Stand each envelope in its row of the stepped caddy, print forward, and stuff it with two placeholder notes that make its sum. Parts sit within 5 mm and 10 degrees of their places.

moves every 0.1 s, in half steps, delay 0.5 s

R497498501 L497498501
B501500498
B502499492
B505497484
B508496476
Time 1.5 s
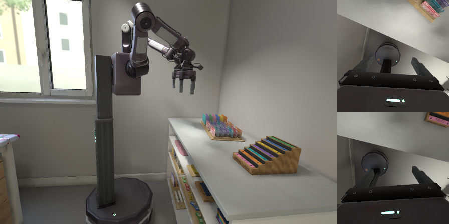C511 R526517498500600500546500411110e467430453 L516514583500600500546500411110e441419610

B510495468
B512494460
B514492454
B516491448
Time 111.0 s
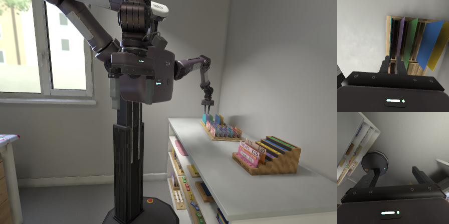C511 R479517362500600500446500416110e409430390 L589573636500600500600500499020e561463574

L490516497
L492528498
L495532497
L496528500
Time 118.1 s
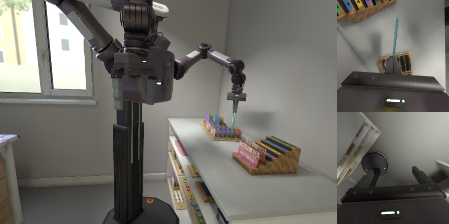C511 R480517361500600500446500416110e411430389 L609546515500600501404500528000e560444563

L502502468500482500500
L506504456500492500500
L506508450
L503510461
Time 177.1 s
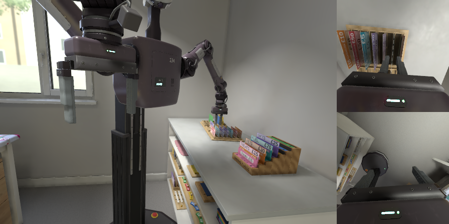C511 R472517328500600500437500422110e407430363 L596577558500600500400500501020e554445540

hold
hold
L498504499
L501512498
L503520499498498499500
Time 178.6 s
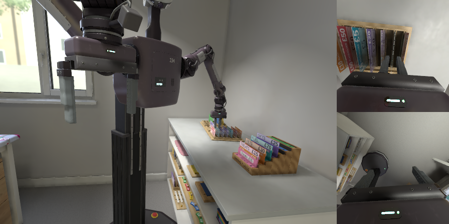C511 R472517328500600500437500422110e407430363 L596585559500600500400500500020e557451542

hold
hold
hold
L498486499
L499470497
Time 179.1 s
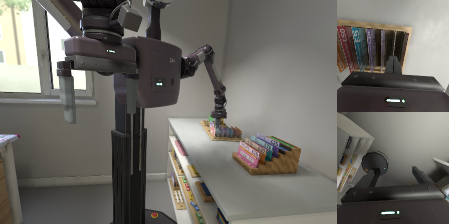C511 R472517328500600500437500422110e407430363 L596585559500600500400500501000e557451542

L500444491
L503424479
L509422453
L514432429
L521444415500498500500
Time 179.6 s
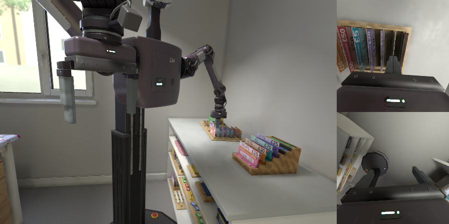C511 R472517328500600500437500422110e407430363 L596584559500600500400500501000e557450542

L524456409500494500500
L524464405500492500500e503484484
L525470403500494500500
L524474400500496500500
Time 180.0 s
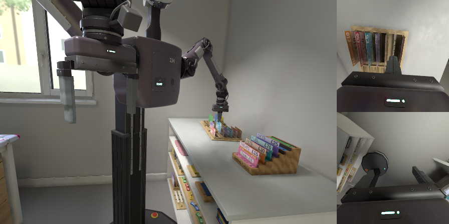C511 R472517328500600500437500422110e407430363 L598568552500600500400500501000e550438537

L524474399498496499500
L524472400500496500500
L525474401500496500500
L525474401500496500500e539512479
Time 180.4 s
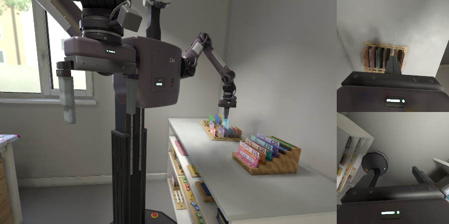C511 R472517327500600500437500422110e407430363 L603560534501600500400501497000e549434535

L525474401498496499500e543510472
L524474400497496501500e545508466
L524472400500496500500
L525472401500494500500
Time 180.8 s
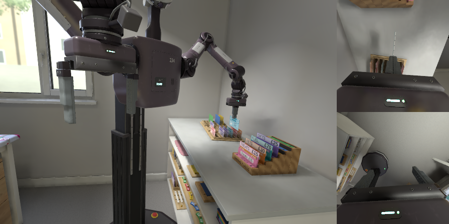C511 R472517327500600500437500422110e407430363 L610553509500600501400501493000e556436532

L526474399498494499500
L525478401498494499500
L524484405
L519494418498498499500e534508439
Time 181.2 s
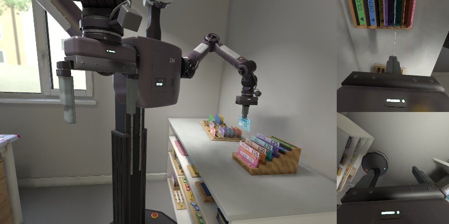C511 R472517327500600500437500422110e407430363 L615548490500600500400500490000e563437527

L514502438e529516454
L508510464
L503512484
L499508497
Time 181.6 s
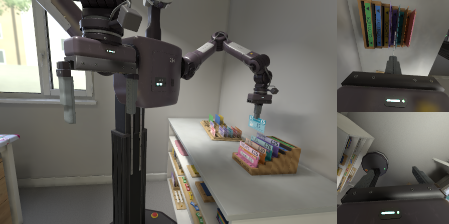C511 R472517327500600500437500422110e406430363 L622543468500600501401500485000e573438514

hold
hold
hold
L502510501
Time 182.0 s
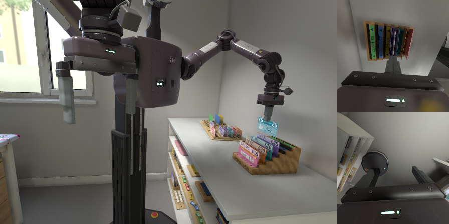C511 R472517327500600500437500422110e406430363 L625544453500600501401500484000e578439504

L505522503
L507532503
L509538504
L507538503
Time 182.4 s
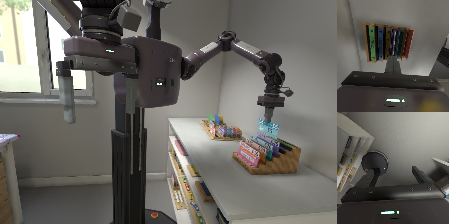C511 R472517327500600500437500422110e406430363 L625545453500600500401500484000e579440503

L505534503
L502530501500500500500
L499526502
L497524501502500501500
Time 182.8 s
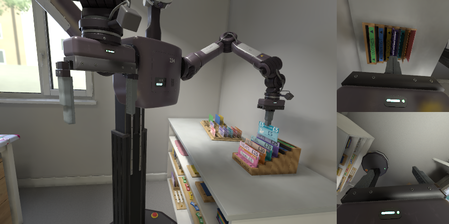C511 R472517327500600500437500422110e406430363 L627550453500600500401500484000e581442502

L496520500
L497514501503500499500
L499508502
L497502501
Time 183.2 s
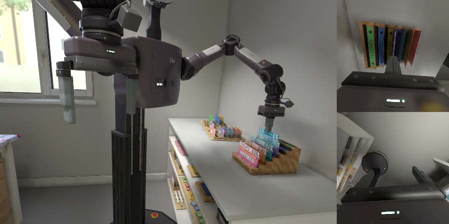C511 R472517327500600500437500422110e406430363 L628559453500600500401500484000e584447499

hold
hold
hold
L499498502500500500520
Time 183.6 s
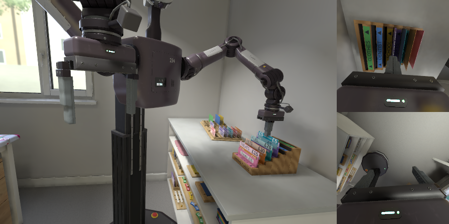C511 R472517327500600500437500422110e406430363 L628562453500600502401500484000e585448498

hold
hold
hold
hold
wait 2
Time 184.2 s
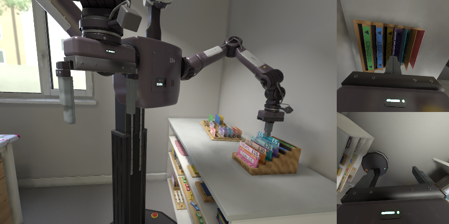C511 R472517327500600500437500422110e406430363 L628563453500600502401500484000e586448497

hold
hold
hold
L496490509
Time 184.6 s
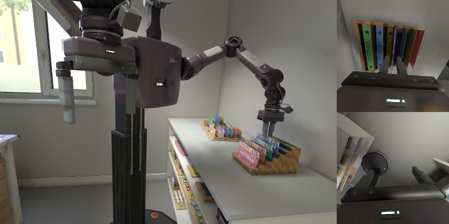C511 R472517327500600500437500422110e406430363 L628563453500600502401500484020e586448497

L493484523
L488484552
L483488581
L479496599500502500500
L476504606500504500500
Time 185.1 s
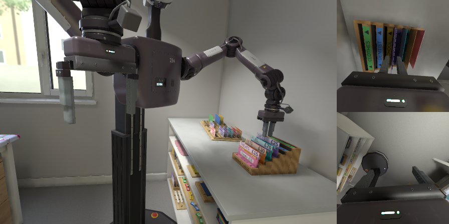C511 R472517327500600500437500422110e406430363 L628563453500600502401500484020e586448497

L477508609500506500500e463504573
L477510607500506500500e460500565
L476510606500504500500e459496553
L473512607e459488540
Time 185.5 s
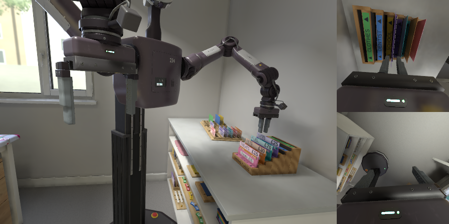C511 R472517327500600500437500422110e406430363 L625560466500600502401500485020e580447512

L475512608500502500500e460480527
L475510608500504500500
L475510608
L475510608500502500500
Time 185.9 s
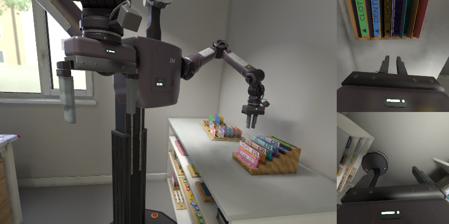C511 R472517328500600500437500422110e406430363 L621562487500600501401500488020e573447525

L475510608500504500500
L475510608
L476510606500502500500
L476510606500504500500
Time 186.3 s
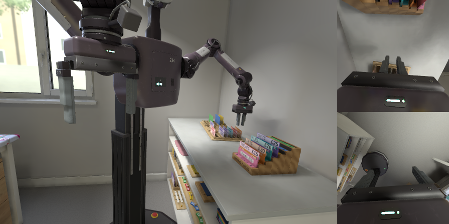C511 R472517327500600500437500422110e406430363 L616564510500600501400500491020e564443532

L476510606
L476512606500504500500
L476510606
L476510606500504500500
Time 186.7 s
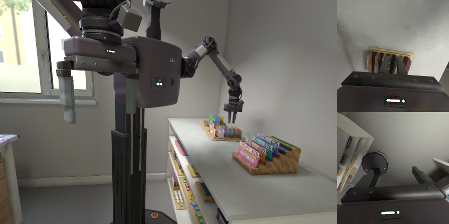C511 R472517327500600500437500422110e406430363 L610567534500600500400500493020e558441534

L476510606501504498500
L475512603501504498500
L476514601500504500500
L477518598500504500500
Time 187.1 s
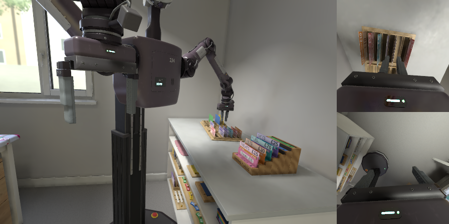C511 R472517327500600500437500422110e407430363 L604570560500600500400500496020e557444538

L481520582
L485520564
L490518540
L493514519
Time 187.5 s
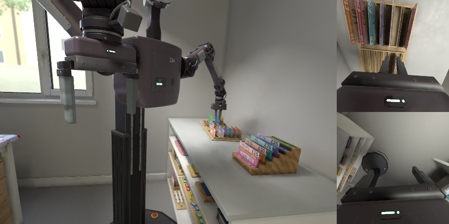C511 R472517328500600500437500422110e407430363 L600573581500600500400500499020e557449541

L495506506
hold
hold
hold
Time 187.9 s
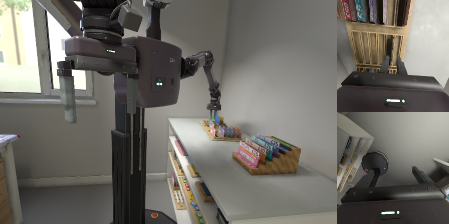C511 R472517328500600500437500422110e407430363 L596577599500600499400500501020e558460545

L500512500
L503522499
L503524499
L500520500
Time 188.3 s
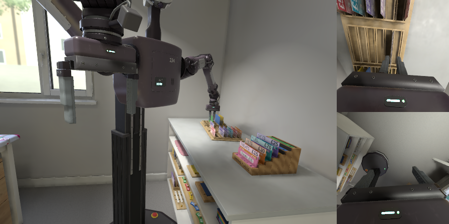C511 R472517327500600500437500422110e407430363 L595579602500600500400500501020e558463546

L498512499
L498502499
hold
L498496499501500498480
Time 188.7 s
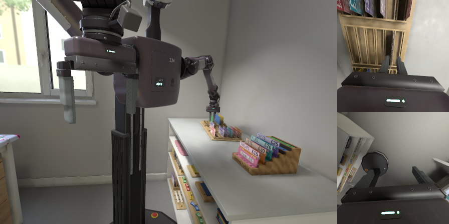C511 R472517328500600500437500422110e407430363 L596583602500600499400500501020e559466546

hold
L497498501
hold
hold
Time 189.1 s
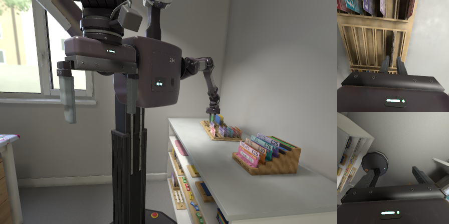C511 R472517328500600500437500422110e407430363 L596585602500600500400500501020e560468547

hold
hold
hold
L498484499
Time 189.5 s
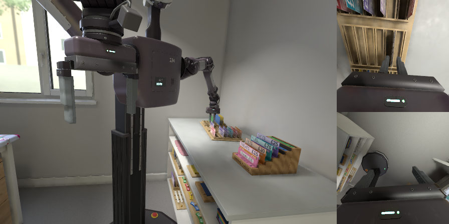C511 R472517328500600500437500422110e407430363 L596585602501600500400501501015e560468547

L496468498
L499444488
L502426472
L507426444
L510436418
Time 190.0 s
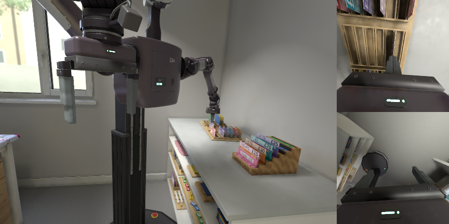C511 R472517328500600500437500422110e407430363 L596585602501600500400501501000e560468547

L515450405499498502500
L517462400499494502500e496442462
L517472395
L517476395500496500500
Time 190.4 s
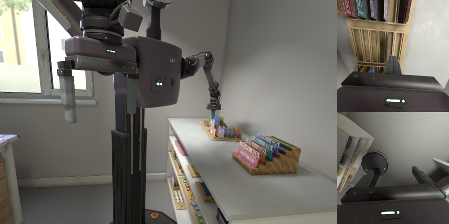C511 R472517328500600500437500422110e407430363 L597574599501600500400501501000e557457545

L515476394500496500500
L515476394498496499500
L515476394
L517476395499496502500
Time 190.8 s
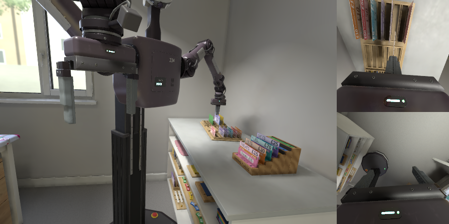C511 R472517327500600500437500422110e407430363 L601562576500600501400500498000e555439535

L517476395499496502500
L517478395
L515478394498498499500e501500498
L515478394500496500500e503514512
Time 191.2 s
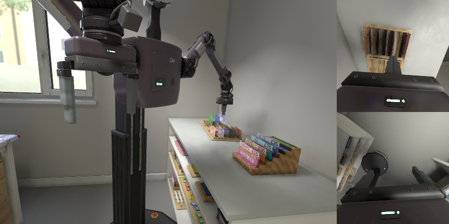C511 R472517327500600500437500422110e407430363 L605558555500600501400500496000e553434531

L516476397500496500500e513522515
L516476397500496500500
L519476396
L517478395498498499500
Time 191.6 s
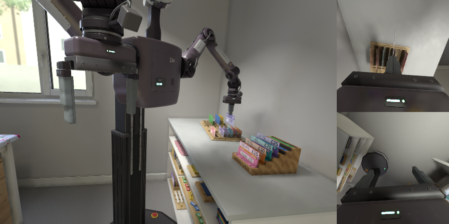C511 R472517327500600500437500422110e407430363 L609553532500600500400500494000e553430527

L517478395498496499500
L517476395e544502455
L517478395499496502500e543498443
L516480392499494502500e544502441
